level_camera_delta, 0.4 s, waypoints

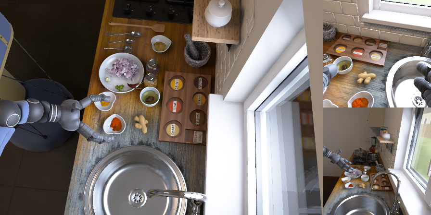R -185 1047 341, 82 56 9, 10 0 -99, 138, tips 0 -81 177, 15 79 179, -15 79 179. Base. Camera 2214, 2 94 35, 100 -2 0

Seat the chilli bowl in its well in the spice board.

R500523507499514504481t500511499i500490499m500490499 B500500500
